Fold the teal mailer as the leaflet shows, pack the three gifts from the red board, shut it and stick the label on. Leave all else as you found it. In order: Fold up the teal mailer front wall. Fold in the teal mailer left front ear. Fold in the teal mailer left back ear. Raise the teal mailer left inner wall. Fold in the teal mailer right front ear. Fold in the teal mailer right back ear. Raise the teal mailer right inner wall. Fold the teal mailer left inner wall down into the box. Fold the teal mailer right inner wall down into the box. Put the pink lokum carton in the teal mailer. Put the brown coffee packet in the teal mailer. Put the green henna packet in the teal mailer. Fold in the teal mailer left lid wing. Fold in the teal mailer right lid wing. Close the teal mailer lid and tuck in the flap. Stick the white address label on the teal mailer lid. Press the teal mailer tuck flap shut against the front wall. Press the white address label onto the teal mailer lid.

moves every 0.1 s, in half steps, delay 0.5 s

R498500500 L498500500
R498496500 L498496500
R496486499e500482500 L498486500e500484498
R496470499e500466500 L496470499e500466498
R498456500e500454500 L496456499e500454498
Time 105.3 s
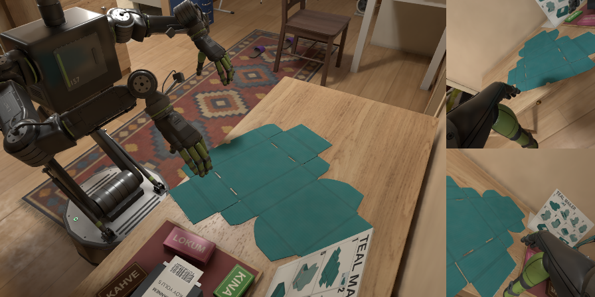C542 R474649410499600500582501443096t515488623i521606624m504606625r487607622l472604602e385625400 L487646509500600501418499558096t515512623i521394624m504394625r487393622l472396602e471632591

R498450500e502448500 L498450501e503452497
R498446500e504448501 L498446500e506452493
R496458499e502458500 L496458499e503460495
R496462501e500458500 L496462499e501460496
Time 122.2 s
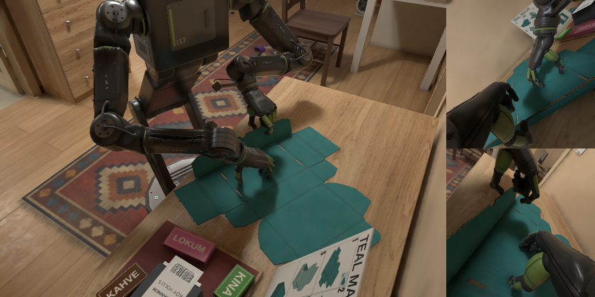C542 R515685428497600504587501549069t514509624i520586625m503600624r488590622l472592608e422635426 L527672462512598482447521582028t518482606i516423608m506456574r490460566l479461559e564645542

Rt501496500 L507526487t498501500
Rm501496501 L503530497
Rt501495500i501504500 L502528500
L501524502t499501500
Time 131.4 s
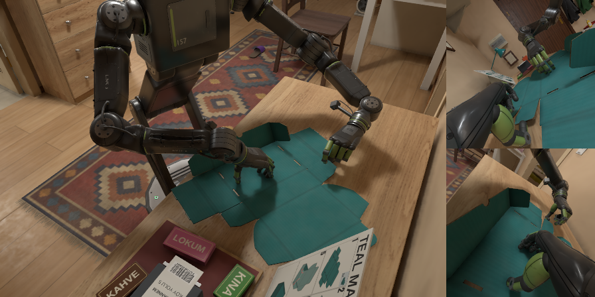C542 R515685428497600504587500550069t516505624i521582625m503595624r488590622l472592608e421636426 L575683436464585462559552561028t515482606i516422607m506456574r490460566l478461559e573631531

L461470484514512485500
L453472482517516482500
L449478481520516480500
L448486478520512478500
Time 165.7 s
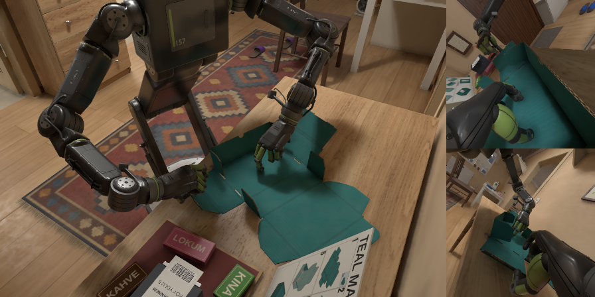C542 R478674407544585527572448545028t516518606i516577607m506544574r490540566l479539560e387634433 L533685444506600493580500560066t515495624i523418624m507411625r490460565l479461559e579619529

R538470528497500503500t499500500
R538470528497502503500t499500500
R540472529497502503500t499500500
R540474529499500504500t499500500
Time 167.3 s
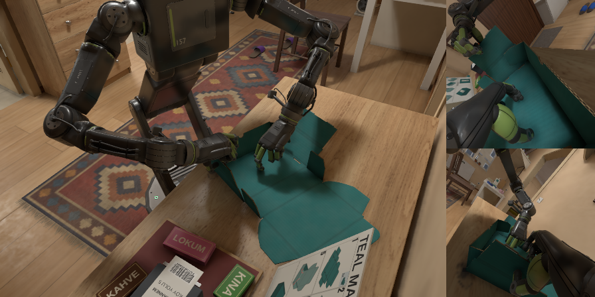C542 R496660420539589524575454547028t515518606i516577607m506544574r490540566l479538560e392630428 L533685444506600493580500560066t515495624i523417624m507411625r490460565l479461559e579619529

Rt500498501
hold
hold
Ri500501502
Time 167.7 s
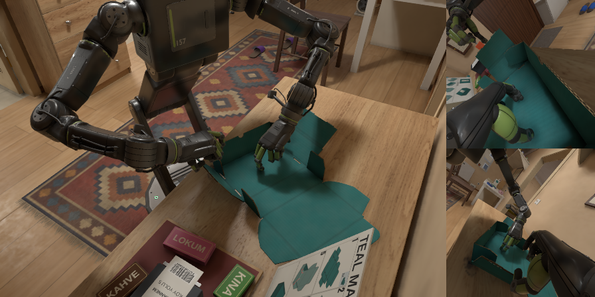C542 R488653414539589524575454547027t516519606i516577607m506544574r490540566l479539560e387626428 L533685444506600493580500560066t515495624i523417624m507411625r490460565l479461559e579619529

Rt502496507i500506509m500501509
Rt504487514i502516516m499507529
Rt500478516i504524514m499535547
Rt496478509i505521507m500555540
Rt498484502i506510501m501552521
Rt499493499i504502500m501532504
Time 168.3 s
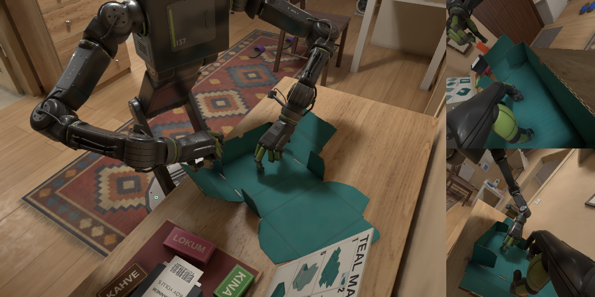C542 R488653414539589524576454547029t516516607i516578608m506544574r490540566l479539560e387626428 L533685444506600493580500560066t515495624i523417624m507411625r490460565l479461559e579619529

Rt500497499m501514499
hold
R505500495500500502500t500510501i500493501m500493500
R530496473493500513500t500517501i500488501m500488500
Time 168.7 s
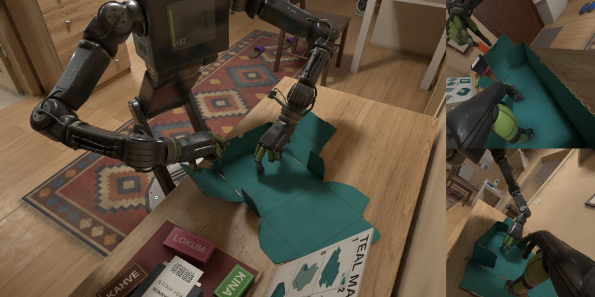C542 R488653414539589524576454547078t516495624i519604625m505573622r490540566l479539560e387626428 L533685444506600493580500560066t515495624i523417624m507411625r490460565l479461559e579619529

R554494452486500523500t500516501i500489500m500488500
R566490443483500527500t500513500i501494499m500488500
R568492445483500527500t500514500i501492499m500488500
R567502449483500527500t500514500i500489500m500488500
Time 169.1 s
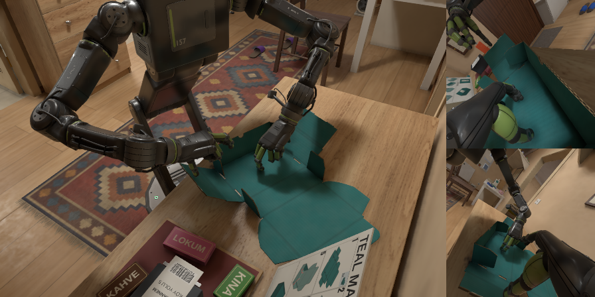C542 R488653414539589524576454547096t515488623i523605624m506606625r490540566l479539560e387626428 L533685444506600493580500560066t515495624i523417624m507411625r490460565l479461559e579619529

R564518459483500527500t500513500i500489500m500488500
R556544483483502527500t500510500i500488500m500488500
R539562508484502523500t500508500i500488500m500488500e582492502
R520556511488500514500t500508500i500488500m500488500
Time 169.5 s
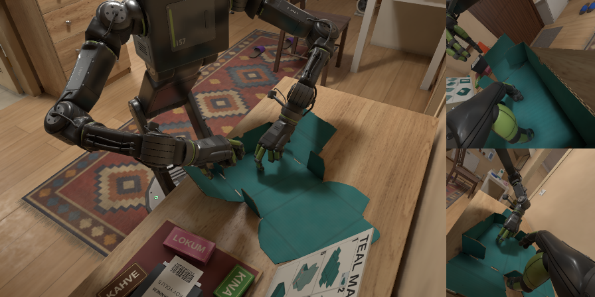C542 R497652405526595517581469551071t515506624i523592626m506592625r490540566l479539560e401623421 L533685444506600493580500560066t515495624i523417624m507411625r490460565l479461559e579619529

R503542505t500502500i500492500m500495500
R497536503t500503500i500494500m500495500
R495536503i500498499m500498499
R498534501t500507499i499497499m500496499r500500498l500500499
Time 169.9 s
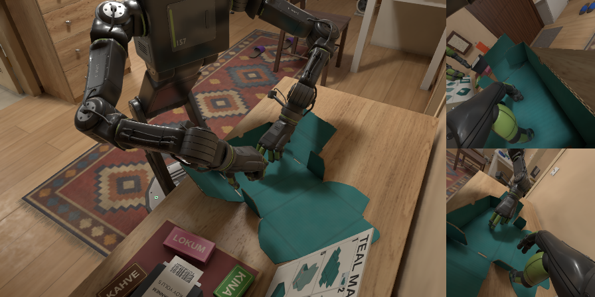C542 R510656396506600505584492553041t515522624i524579626m506577625r490540566l479539560e422618416 L533685444506600493580500560066t515495624i523417624m507411625r490460565l479461559e579619529

R498532501t500502499m500498499r500500499l500499500
R497532503t500506498i500495499m500497499r500500498l500500499
R499530504t500501500i500501500m500500501r500500501l500500501
R499518504t500505499i500499500m500498500r500500499l500501499
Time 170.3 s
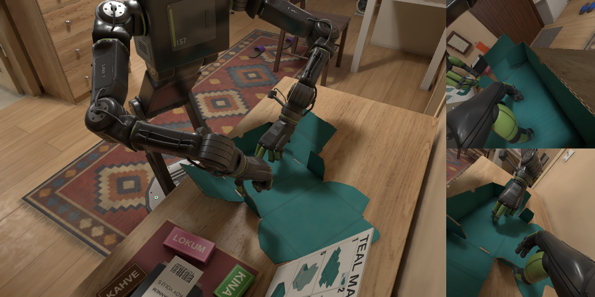C542 R513666397500600500585500553025t515527624i524567626m506567625r490540566l479539560e426619417 L533685444506600493580500560065t515494624i523417624m507411625r490460565l479461559e579619529

Rt501508498i500498500m500497499r500500497l501500497
Rt500495501i500500501m500502500r500500501l500500501
Rt499499502i500498501m500497501
Rt499498502i500497501l500500502
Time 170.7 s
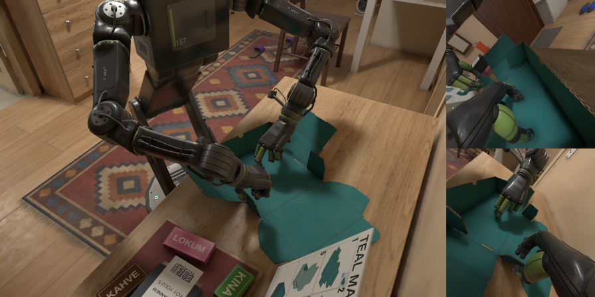C542 R513673397500600500585500553016t515532623i523564625m506563624r490540565l479539559e427622418 L533685444506600493580500560065t515494624i523417624m507411625r490460565l479461559e579619529

Rt500503501i500495500
Rt500505500i500494500m500495500
R498502501t500505500i500494500m500495500
Rt500505500i500494500m500495500
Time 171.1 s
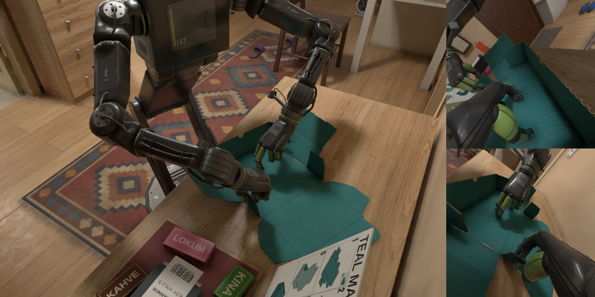C542 R513675397500600500585500553009t516537622i523562625m506561624r491540564l479539557e427623419 L533685444506600493580500560065t515494624i523417624m507411625r490460565l479461559e579619529

Rt500505500i500494500m500494500
Rt500504498i500498499m500498499
Rt501510496i499496498m500497498r500500498l500500498
Rt502516493i498494496m499495495r500500497
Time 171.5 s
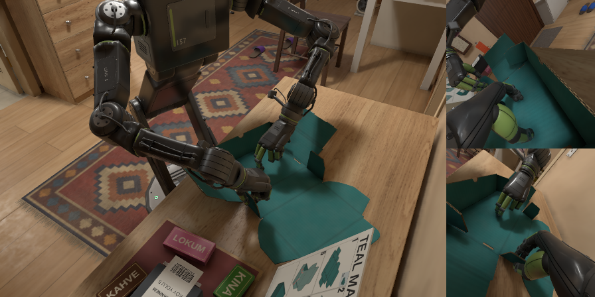C542 R513675397500600500585500553007t515536625i523558626m506558625r491540566l479539560e427623419 L533685444506600493580500560065t515494624i523417624m507411625r490460565l479461559e579619529

R497498505498500500500i499496497m499495497l501500497
R493490519490500498500r500500497
R488480532484500498500t502513495i499494496r500500497l501501497
R485480542480500497500i498493497m500494497
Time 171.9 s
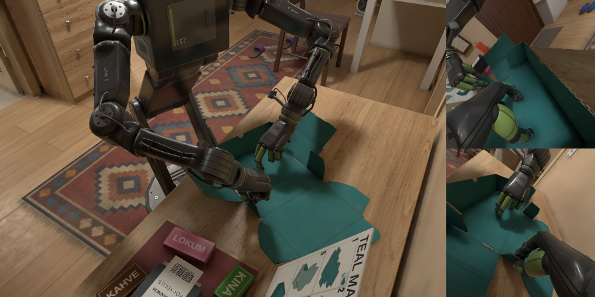C542 R513675397500600500585500553001t515538625i524554627m506554626r491540566l479539560e427623419 L533685444506600493580500560065t515494624i523417624m507411625r490460565l479461559e579619529

R484484547481500495500r499500497l500500498
R481488549481500495500r499500497l500500498e476496498
R479492548480498497500
R477500548482498497500r500501498l500501498
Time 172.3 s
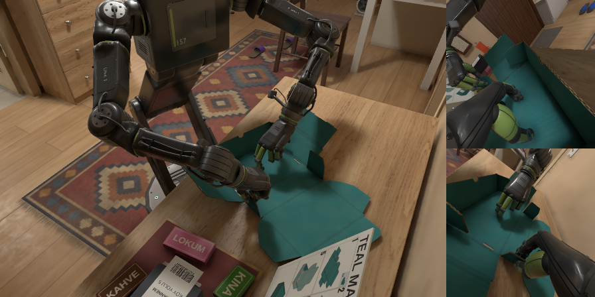C542 R513675398501600497585501553000t515540624i524554626m506554625r491540563l479539557e425624419 L533685444506600493580500560065t515494624i523417624m507411625r490460565l479461559e579619529

R475508547482498497500
R474516547480498497500
R476524545480498497500m500496498r500501499l500501499
R479532542480496497500
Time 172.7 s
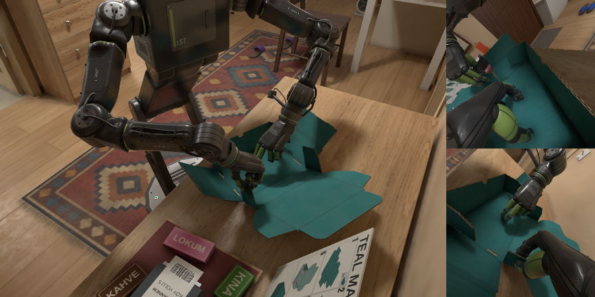C542 R509672406503598482585506553000t514540624i523554625m506554625r490540559l479540554e414623419 L532685445505600493581500559065t515494624i524417624m507411625r490460565l479461559e579619529

R480534536484496498500
R488524524490498499500t504514495m500497499r500501499
R495512513
hold
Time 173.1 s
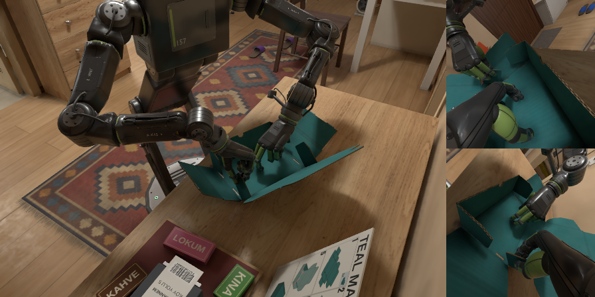C542 R505673414506595468584512552000t514540624i523554625m506553624r490540558l479541552e406624420 L532685445505600493581500559065t514494624i524416624m507411625r490460565l479461559e579619529

Ri499492497r499502499
R496506507t505518493i499490496m499495498r499501500 L504526509
R494512509496496499500t506528487i497485494m499491496 L504504509
R494518509493492496500t506532484i496483492m499489495 L504478509
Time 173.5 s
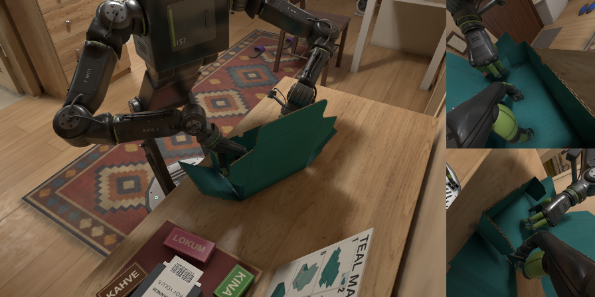C542 R502678419509590457584517552000t514540624i523554625m506553624r490541557l478542551e402627422 L532685445505600493581500559065t514494624i524416624m507411625r490460565l479461559e579619529

R494520509489492493500 L499452504t500501500i500497500r500500501l500500501
R492520506489494495500 L498434508499500496500t500493500i500508500m500507500
R493518502494496499500i501483492 L504428526497502495500t500488500i500512500m500512500
L514426543495502495500t500488500i500513500m500512500
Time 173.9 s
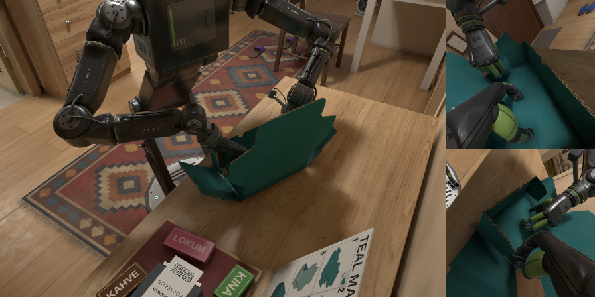C542 R502678419509589456584517552000t514540624i524554625m506552624r490543556l478542551e402627422 L532685445505600494581499559066t515494624i524416624m507411625r490460565l479461559e579619529

L521436557493502494500t500489500i500512500m500512500e522464545
L526450567494504492500t500491500i500507500m500510500
L533472572494504492500t500493500i500505500m500505500
L534496571495504495500t500497500i500504500m500504500
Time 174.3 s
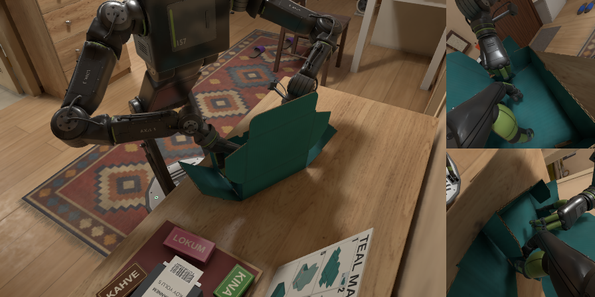C542 R501680420516586451582516555000t514541624i518554625m506551623r490543556l478542551e399629424 L533676446508600495580496559066t515494624i524412625m507412625r490460566l479461559e581615530

L525530554495502497500t501500500i500501500m500501500
Rt505531484i502482492m500491496 L512554532497502497500t501493498i500504499m500505498r500500498l500500499
L504562516t500499500i500501500m500501500r499500500l501500500
L499552504t500493498i500503499m500503499r500500499l500500499
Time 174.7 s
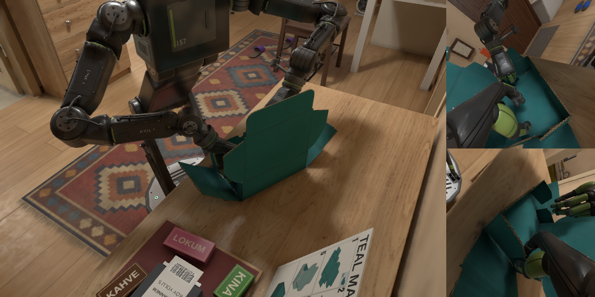C542 R501680420517585450581517556000t514541624i517553625m505551623r490543556l478542551e399629424 L538662457513599490581495558036t515479624i524428625m507428625r490460566l479461559e586606542

Rt502532483i496485493 L496532501t500490498i499505499m500505499r500500497l500500497
R495512505i495487494 Lt500502501i500499501m500499501r500500501l500500501
Li500497501m500497501
Ri496485493 Lt500501502i501502501m500503501r500500502
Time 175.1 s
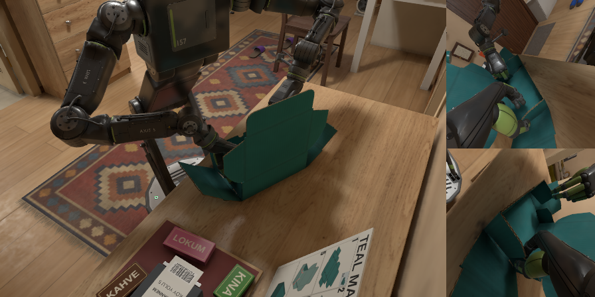C542 R501680420516585450581517556000t514541624i519554625m506551623r490543556l478542551e399629424 L544666468516598486582495556029t515475624i524431625m507432625r490460566l478461559e587606556

Li500505500m500505500
Lt500494500
Lt500494500i500506500m500505500
Lt500495500i500505500m500505500
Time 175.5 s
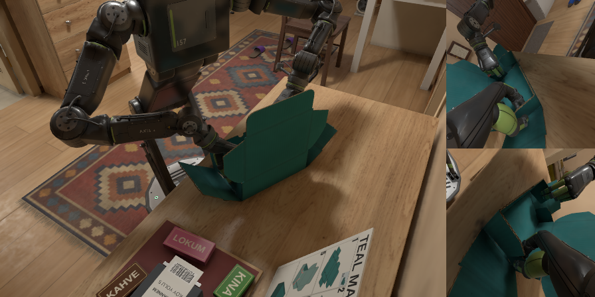C542 R501680420517585450582516555000t516540624i524554625m507551624r490543556l478542551e399629424 L544673468516598486583495556017t515467623i523435624m507436624r490460564l478461557e586609556

Lt500495500i500505500m500505500
Lt499495500i500506500m500505500
Lt499495500i500506500m500505500
Lt500494500i500506500m500505500
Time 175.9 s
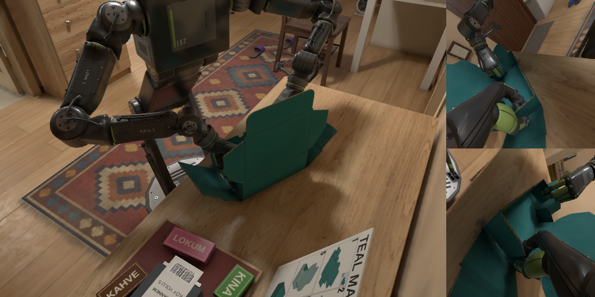C542 R501680420517585450582517555000t516541624i523554625m507551624r490543556l478542551e399629424 L544673468516598486583495556016t515469625i524437625m507438625r490460566l479461560e586609556

Lt501492497i499505498m499503498l500500499
Lt502480491i497510495m499507495r500500497l500500497
Lt504469484i496516492m499512492l501500497
L499504498502500500500t504468483i496518492m499513493r500500497
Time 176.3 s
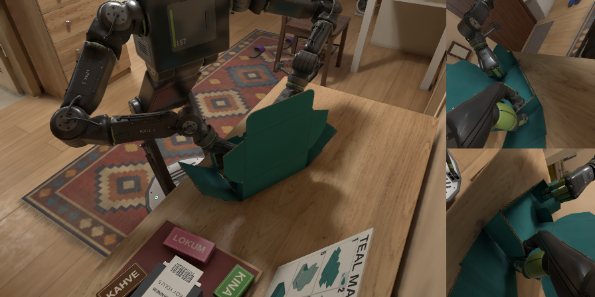C542 R501680420517585450582517555000t516541624i523554625m507551624r490543556l478542551e399629424 L544673468516598486583495556004t515463625i524443626m507444625r490460566l479461560e586609556

L498508485511498507500i495518492r500500497l501499498
R495512503498498501500 L499514473520498511500l501500498
R495514505489496495500 L503520472523500514500r500500497l500500498
R494516507482492491500 L506522477521500514500r500500497l500500498e491514432
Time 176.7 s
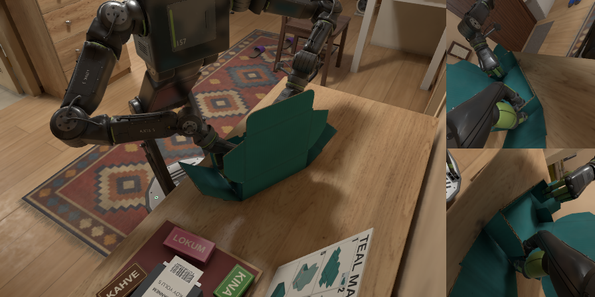C542 R501680420517585450582517555000t516541624i523554625m507551624r490543556l478542551e399629424 L544673468516598486583495556000t515460625i524445626m506448624r490460565l478461559e586609556

R492518506478490488500 L503520486512498509500
R492520506476490488500 L501516496t505468483i501514493m497514492r500499497l500499498
R492520506476490488500 L498512501
R492522506476490488500
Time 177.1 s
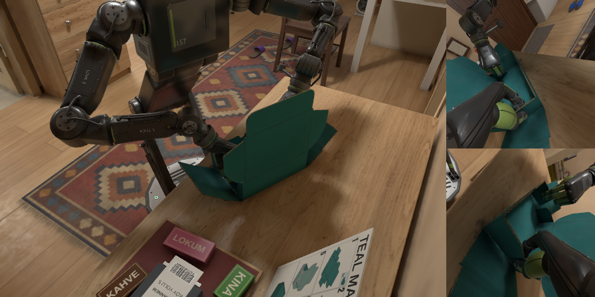C542 R501680420517585449581517556000t516541624i523554625m507551624r490543556l478542551e399629424 L544674465511599493582495557000t515459624i520447625m508447624r490460561l479460556e586610551

R493524504476490488500 Lr499499499l500499498
R493524504476490490500 L500510502
R493524504478496490500t502532483i497484493m499493496
R495524505477502492500 Lt505468484i502515494r500499499
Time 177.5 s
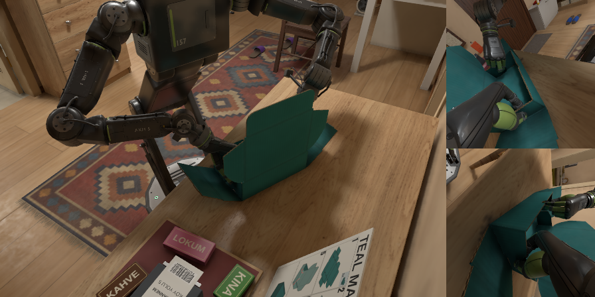C542 R501680420528574439580518558000t516541624i523554625m507551624r490543556l478542551e394631427 L545677462504600503582495557000t514460624i518448624m507447624r490460559l479460553e585611544

R495522505477504492500
R493524504477502492500t504530484m498488492
R490528506481502493500
hold
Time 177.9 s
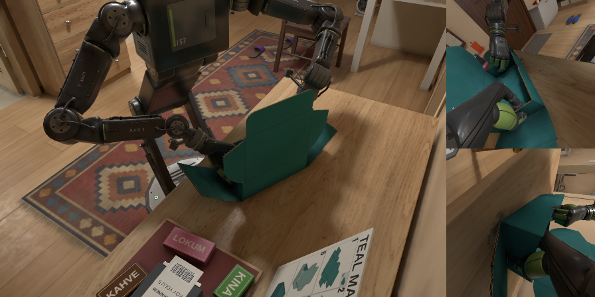C542 R501681420540558429577520560000t515540624i522554625m507551624r490543556l478542551e389635432 L545677462504600503582495556000t514460624i517448624m506447624r490459557l478459551e585611544

hold
hold
L501508502t503474488i502515493m499512493r500499500
L501504502t501490497i502506498m500505498
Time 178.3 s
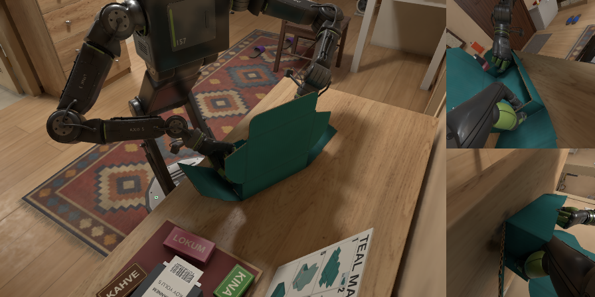C542 R502680420542548423579522557000t515541623i518555625m507552625r490543556l478542551e388639437 L545677462503600503582495556000t514460624i517448625m506447624r490458556l478459551e585611544

L502500500t500501500i500499500m500499500r500501500
L504492501t500502500i499496501m500496501r500501500
L505468503t500504499i498495500m500495500
L511440505t500501500i501498500m500499500r500500502l500501501
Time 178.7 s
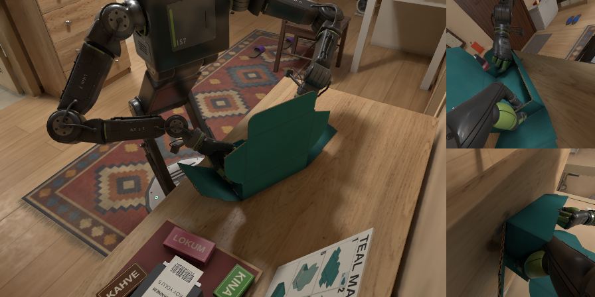C542 R501680420541549423579523557000t516541624i519554625m508551624r490543556l478542551e388639436 L545677462503600503582495556000t514460624i517448625m506447624r490458556l478459551e585611544

L530428514498500501500t501507500i501492500m500492500r500500503l500500503
R490526499484500492500 L551430526494500507500t501517500i503482500m500484500r500501503l500501503
L574450533487496519500t501516500i502486500m500484500r500501506l501502506
L588472537478494529500i503488500l500501503e497502559
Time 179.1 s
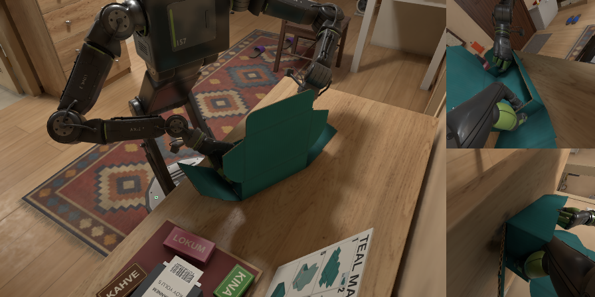C542 R501680421541549423579523557000t516541624i519554625m508551624r490543556l478542551e388639437 L545676462504600503582495557001t514462624i517446625m506445625r490458556l478459551e585611544

L590484537475492535500r500501504l500500503e493510550
L588488537475492535500i503497500r500500502l500500502e492516531
L581504537475492533500r500500502e493526511
R490526498 L577522538476494531500i502500500r500500502e494534492
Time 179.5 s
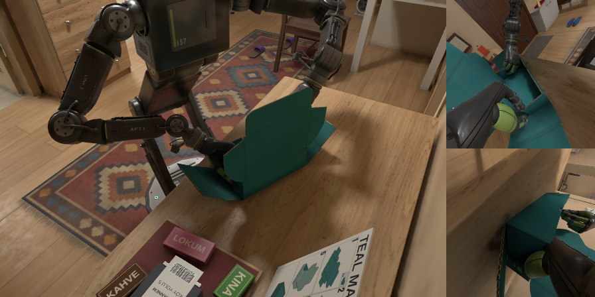C542 R501680421541548423579523556000t516541624i519554625m508551624r490543556l478542551e388640437 L552662465502600500582498557018t514469624i518438625m506436625r490458559l478459553e587605551

L562542539476494529500l501500501
L545556532479496524500l501500501
L522566518488498514500e487568453
L500564502e484568450
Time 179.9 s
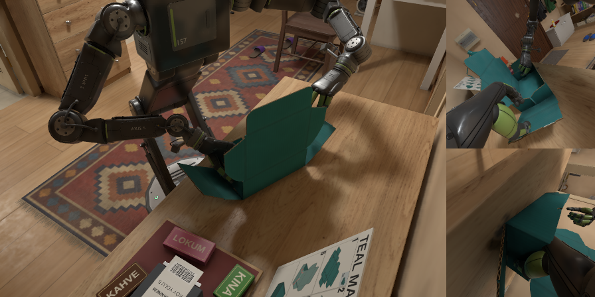C542 R501680421541548422579524556000t516541624i519554625m508551624r490543556l478542551e388640438 L570657472479596483576528559040t515480624i522426625m506426625r490460564l478460557e586605567

L471542484502502500500e489548454
L450512471502504499500e496528460
L443492465500506498500
L437488465500508498500
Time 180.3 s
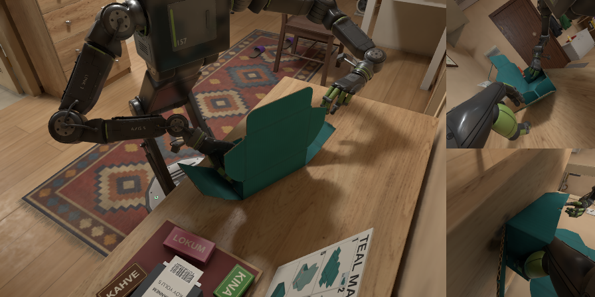C542 R501680421541548422579524556000t516541624i519554625m508551624r490543556l478542551e388640437 L584664479460585465565553555040t515481624i524426625m506426625r490460566l479461559e584611569

L433488464502508499500m501493502
L443478465500506498500m501495502
L452474469500506500500
L454478472500506500500
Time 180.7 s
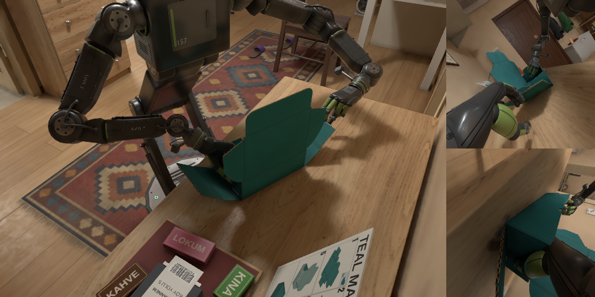C542 R501681421541548422579524556000t516541624i519554625m508551624r490543556l478542551e388640438 L582672477458583464563555554038t515481624i524426625m506429624r490460566l479461559e581619566

L454486472500506500500e501508455
L452494471m500501500
L452502471500504500500
L455508474500504500500
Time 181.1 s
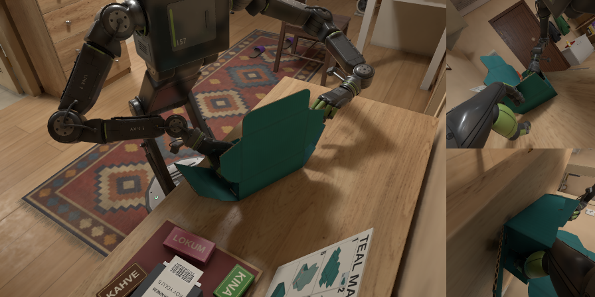C542 R501681421541547422579523556000t516541623i519554625m508551624r490543556l478542551e387640438 L570668470456583466566555551041t515481624i524426625m506425625r490460566l479461559e581620564

L459514475500504500500
L463520476500504500500m500500499
L464526478500504500500
L468528481500504500500i500498501
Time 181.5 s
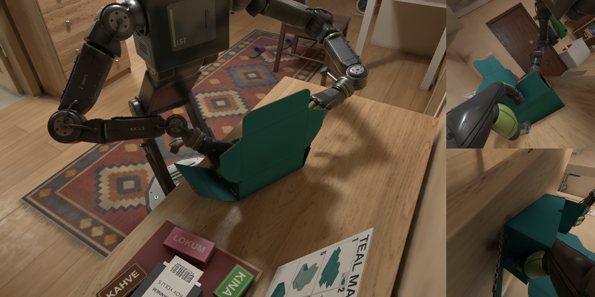C542 R501681421541547422579523556000t516541623i519554625m508551624r490543556l478542551e387640438 L560665463455583468568556548041t515481624i524426625m507424626r490460566l479461559e582620560

L476522488
Li500496501m499499501
Li500499500
Lm499498502
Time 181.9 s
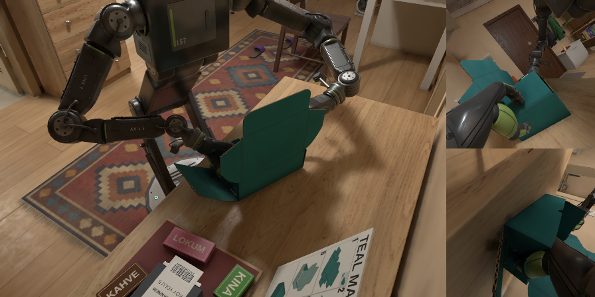C542 R501681421542547422579523556000t516541624i519554625m508551624r490543556l478542551e387640438 L552667458453583469569556546039t515481624i524427625m507426625r490460566l479461559e581624554

hold
L497512503t501498500i500502500m500500501
L493526504t501492499i500504499m500503499r500500498l500500499e494508476
L490536506500498498500t501491499i500505499m501504499r500500497l500500497
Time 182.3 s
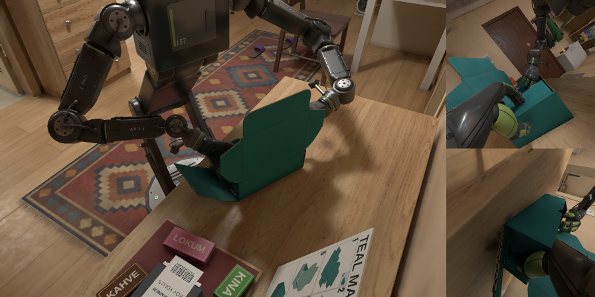C542 R501681421542547422579523556000t516541623i519554625m508551624r490543556l478542551e387640438 L548670455452582470570557544040t515481624i524425626m506426624r490460566l479461559e579627551

L490540508t500495499i500503499
L489544510i500502500r500499498
L489546510
L492538506506498493500t500499500i500503500
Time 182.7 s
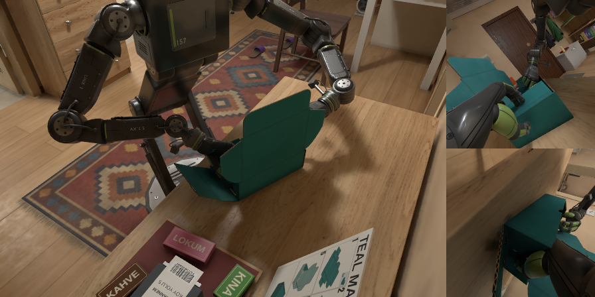C542 R501681421542547422579523556000t516541623i519554625m508551624r490543556l478542551e387640438 L548670455452582470570557544040t515480624i524425626m506425625r490460566l479461559e579627551

L491530504513498481500t501495500i500505500m500504500r500500499
L489532501521500472500t501494499i499506499m500505499l500499499
L485534500526502470500t500493499i499507499m499506499
L484538500528502470500t500492498i499507499m499507499
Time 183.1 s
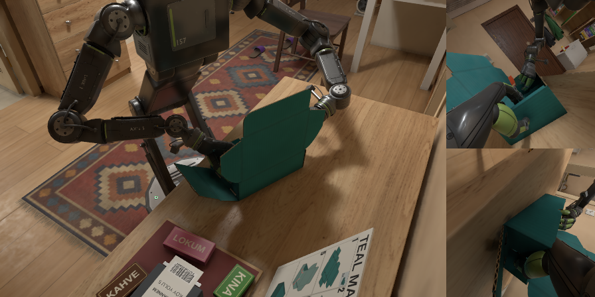C542 R501681421541547422579523556000t516541623i519554625m508551624r490543556l478542551e387640438 L546676456452582469569557544031t515473623i524427625m506427625r490460563l479461556e578629551

L483540502529502468500t500492498i500507499r499500502e508476444
L483544502531502469500t500490498i500507499m500506499r499499503e505476439
L484544504531502469500t500488497i500506499m500505499l501500499
L486540505530502471500t500486497i499506499m500505499
